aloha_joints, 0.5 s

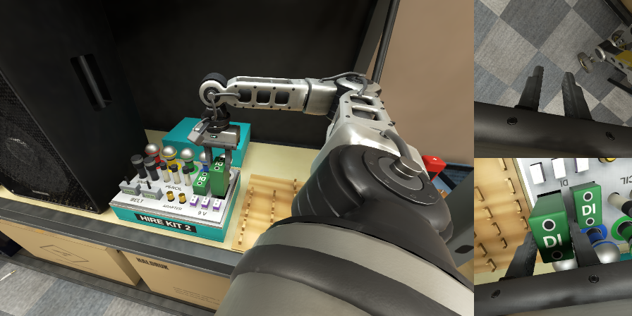R joints 105 88 -102 117 -88 92 101, 343 -393 1016, 1 0 -100, 95 32 1, 42. L joints 91 115 -81 127 -76 86 -31, 263 420 1051, 19 -18 -97, -69 -73 0, 26. Torso joints 453. Base. Head -58 37. Camera 86 -74 1341, 42 -68 -60, -85 -53 0
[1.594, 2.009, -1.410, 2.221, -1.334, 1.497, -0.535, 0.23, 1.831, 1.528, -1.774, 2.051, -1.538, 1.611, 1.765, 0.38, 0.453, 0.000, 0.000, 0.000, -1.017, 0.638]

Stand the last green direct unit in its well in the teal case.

[1.594, 2.009, -1.410, 2.221, -1.334, 1.496, -0.535, 0.23, 1.764, 1.531, -1.810, 2.053, -1.581, 1.521, 1.765, 0.29, 0.454, 0.000, 0.000, 0.000, -1.015, 0.637]
